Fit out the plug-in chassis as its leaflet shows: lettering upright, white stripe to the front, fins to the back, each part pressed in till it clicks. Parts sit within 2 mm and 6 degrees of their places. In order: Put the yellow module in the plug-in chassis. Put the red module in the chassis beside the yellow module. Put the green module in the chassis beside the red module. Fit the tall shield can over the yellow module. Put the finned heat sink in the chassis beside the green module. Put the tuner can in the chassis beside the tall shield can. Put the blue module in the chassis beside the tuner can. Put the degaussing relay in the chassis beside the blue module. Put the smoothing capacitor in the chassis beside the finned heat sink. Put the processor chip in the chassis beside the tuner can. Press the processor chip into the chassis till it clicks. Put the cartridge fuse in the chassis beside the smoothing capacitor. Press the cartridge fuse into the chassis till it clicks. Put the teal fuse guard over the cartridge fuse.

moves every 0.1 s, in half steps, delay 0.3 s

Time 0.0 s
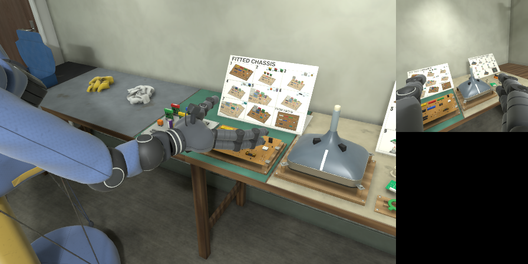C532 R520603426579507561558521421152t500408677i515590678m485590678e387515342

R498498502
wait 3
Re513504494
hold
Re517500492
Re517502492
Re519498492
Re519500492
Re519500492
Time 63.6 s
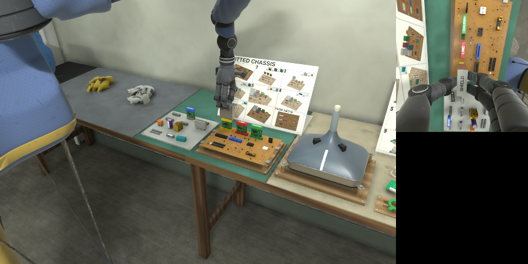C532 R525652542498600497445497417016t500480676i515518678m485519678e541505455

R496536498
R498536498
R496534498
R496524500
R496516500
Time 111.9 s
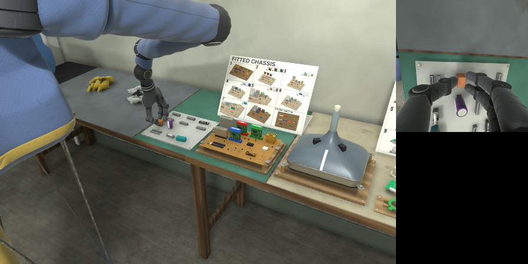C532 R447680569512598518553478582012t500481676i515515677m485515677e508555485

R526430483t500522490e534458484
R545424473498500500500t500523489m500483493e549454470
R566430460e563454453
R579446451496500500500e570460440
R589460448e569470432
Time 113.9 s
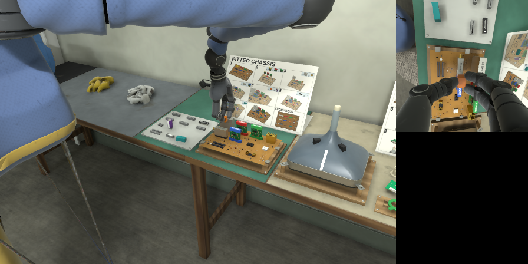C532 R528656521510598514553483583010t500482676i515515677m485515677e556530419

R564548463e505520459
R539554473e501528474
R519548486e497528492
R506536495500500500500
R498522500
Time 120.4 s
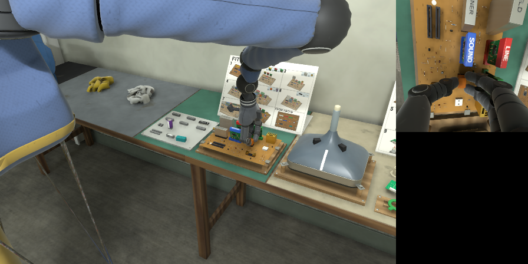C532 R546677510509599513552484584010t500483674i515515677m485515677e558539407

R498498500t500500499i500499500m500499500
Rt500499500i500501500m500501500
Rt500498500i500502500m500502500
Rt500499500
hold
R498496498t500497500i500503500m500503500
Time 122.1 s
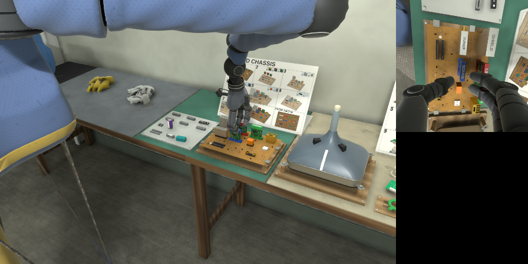C532 R530663519508599511552487584032t500472676i515526678m485526678e556533418

R400498556496500502500e462516591
R400498556496500502500e460520587
R400498556496500502500e456516588
R402498555496500502500e452514588
R402498555496500502500e449514584
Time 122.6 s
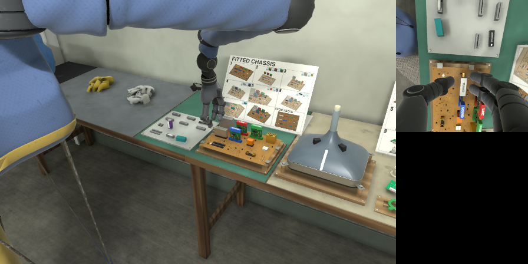C532 R502663535505600507553491584032t500472676i515527678m485526678e547537441

R402498555496500502500e445518583
R402496557496500502500e441514583
R402496555496500502500
R404500555496502502500
R417510548496502502500
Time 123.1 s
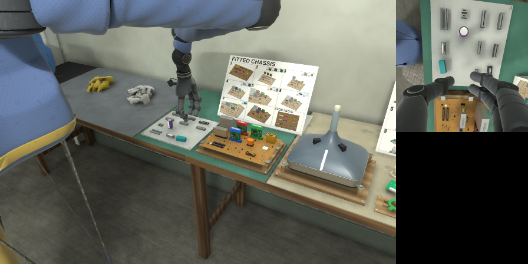C532 R479664549503600503553495584032t500472676i515527678m485526678e533540463

R434522536
R456528523e463520532
R475528513500500500500
R491520505
R494512501
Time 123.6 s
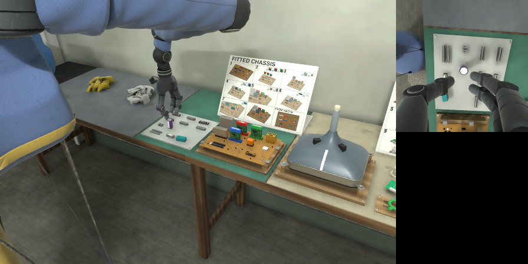C532 R460668560502600500554499584032t500472676i515527678m485526678e519546478

R496504500
hold
hold
hold
hold
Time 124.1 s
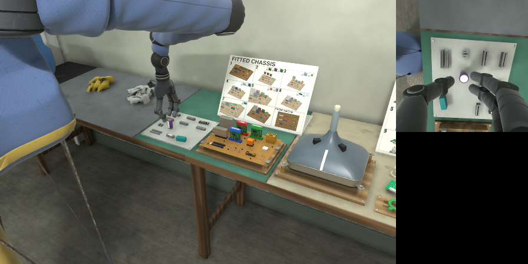C532 R459671560501600500554499584032t500472676i515527678m485526678e517547479

R498498498
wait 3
R498506500498500502500
R500516500
R500522500
R498522500
R496516500
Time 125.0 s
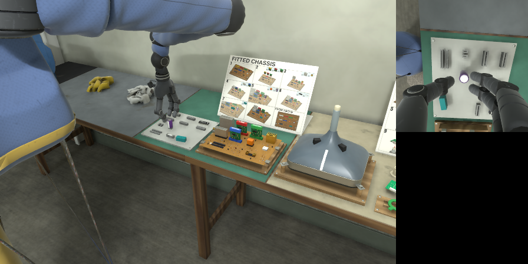C532 R459673560500600500554500584032t500472676i515527678m485526678e517549479

R496510500
hold
hold
hold
Rt500508500i500492500m500491500
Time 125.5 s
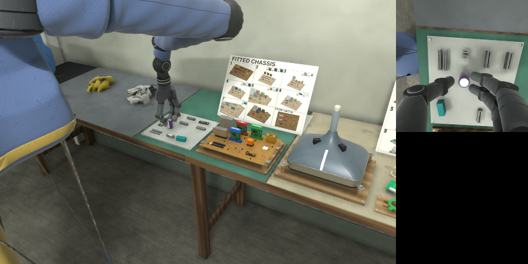C532 R459677560500600500554500584032t500472676i515527678m485526678e516551479

R498500498t500502499i500498499m500498499
Rt500511496i500491497m500491497
R498500500t500504500i500495500m500495500
Rt500502501i500497501m500497501
R498496500t500498501i500502501m500501501
R498486498t500509496i500494497m500494497
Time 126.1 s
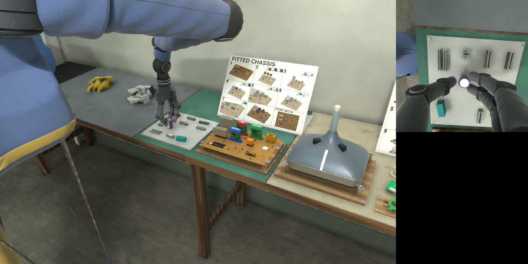C532 R459677560500600500554500584018t500479674i515520676m485520677e516552479

R498472498t500519491i500486494m500486493
R504454496t500523489i500482493m500482492e512472499
R513442490e521462492
R538432478t500521491i500482493m500482493
R560432463500500500500
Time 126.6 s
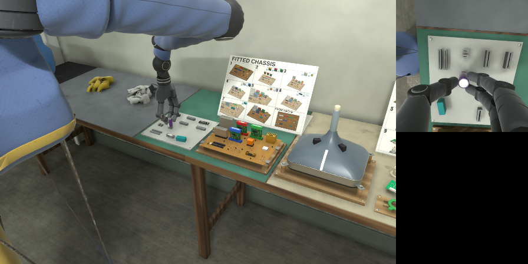C532 R460674560500600500554500584013t500483674i515518677m485517676e517549479

R581446451
R590464445e563470430
R596482441e560474427
R596492443500500498500
R594498441
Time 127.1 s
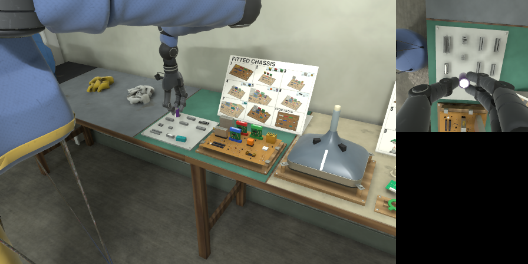C532 R474659551501600501554499584012t500483674i515518677m485517677e532538465

R596498441
R598498439e545488418
R598498439e541488419
R596496441e539486417
R596498441e535490418
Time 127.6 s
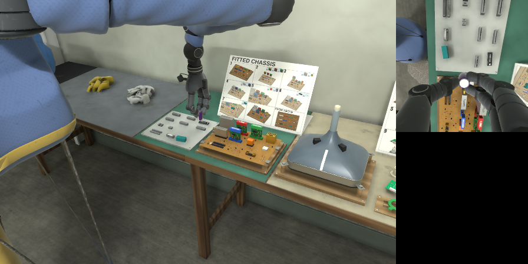C532 R500658536501600501554499584012t500483674i515518677m485517677e546535444

R596496443500500498500e531486420
R596498441e527490420
R596498441502500498500e524490425
R598500441e521492423
R596502441e518492428
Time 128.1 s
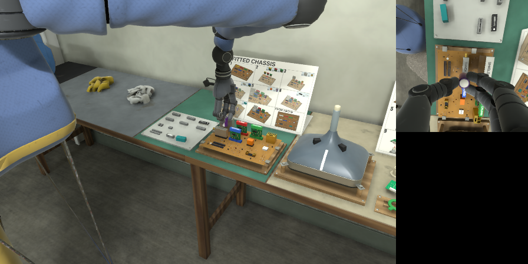C532 R526657521501600501554498584012t500483674i515518677m485517677e555531423

R592508443
R579522451
R560536461500500498500
R535540476
R517534488
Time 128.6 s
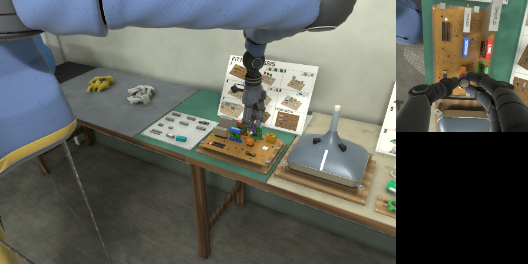C532 R551659506502600502554498584012t500483674i515518677m485517677e559530405

R506524495
R498512498e498504502
R496504500
R496498500
hold
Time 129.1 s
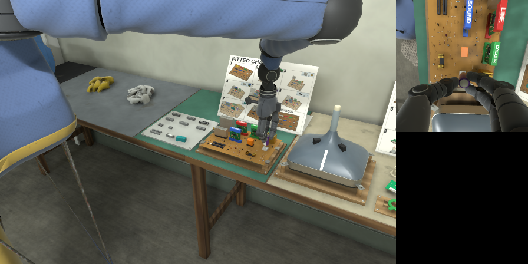C532 R559669501502600502554497584012t500483674i515518677m485517677e559534403

hold
hold
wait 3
R496498498500500502500
R496500498498500502500
R498504498498500502500
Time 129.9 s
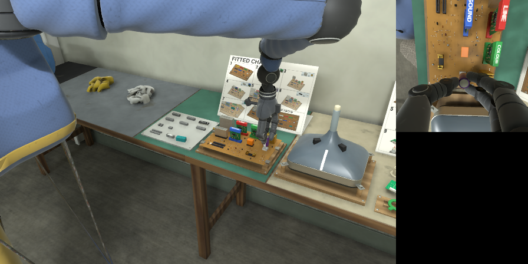C532 R559669501502600502554497584012t500483674i515518677m485517677e559533404

R498506500i500481493
R498506500
R496508500
R498510498
R498510498
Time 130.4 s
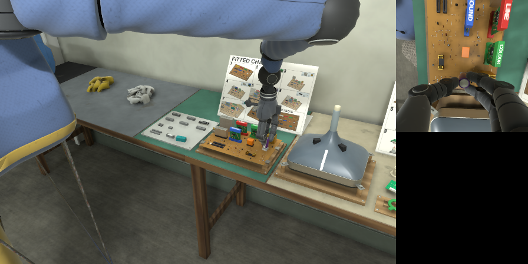C532 R559671501501600501554499584012t500483674i515518677m485517677e559534404

R498514498
R498518500
R498522500
R498522500
R496524498
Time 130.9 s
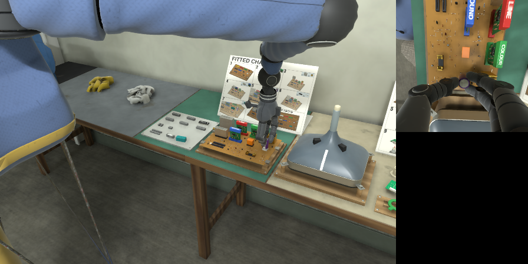C532 R559673501501600501554499584012t500483674i515518677m485517677e559536405

R496520498
R498512498
R498502498
R496500498
hold
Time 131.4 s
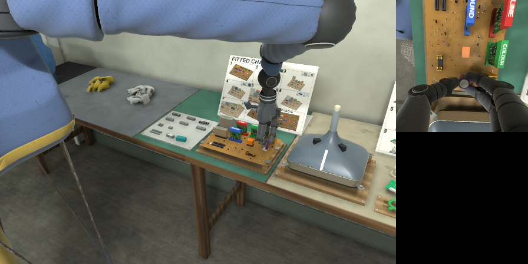C532 R559673501501600501554498584011t500483674i515517677m485517676e558536405

hold
R496500500t500511496i500491497m500491497
R496498500t500499500i500499500m500499500
Rt500499500i500501500m500501500
Rt500498500i500503500m500503500
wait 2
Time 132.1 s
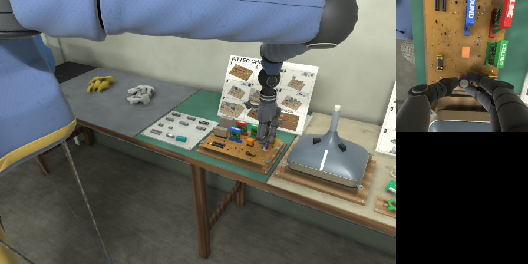C532 R559672501501600501554499584015t500481675i515519677m485518677e559536404

R498490500
R498482500
R498470500
R496466498e502484502
R498468500t500499500e502482502
